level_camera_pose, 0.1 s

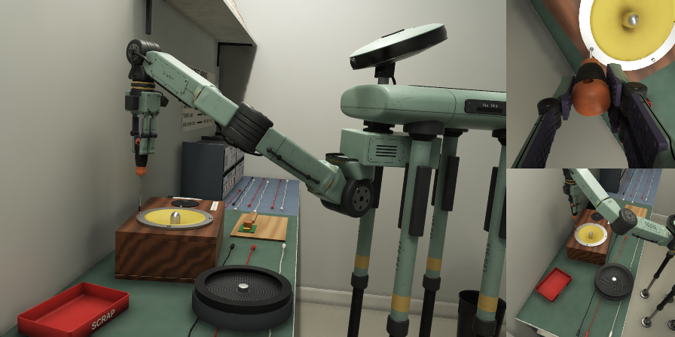R -294 138 1155, 0 100 0, 82 0 -57, 31. Base. Camera 462, 1 15 99, 100 -7 0
R426535539500600500582500443031 B500500500

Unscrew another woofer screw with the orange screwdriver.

R427535539500600500560500420000
